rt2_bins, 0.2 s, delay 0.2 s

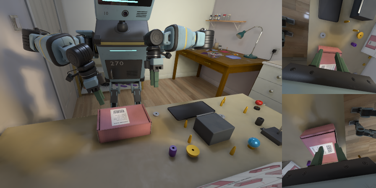R 549 -99 150, -3 25 -97, -99 -14 -1, 37. L 493 151 194, 26 3 -97, 95 15 26, 40. Base. Camera 1083 19 476, -86 10 -49, 10 99 2

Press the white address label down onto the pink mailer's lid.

0 124 96 136 123 127 127 163 128 128 128 128 128 128 161 128 128 128
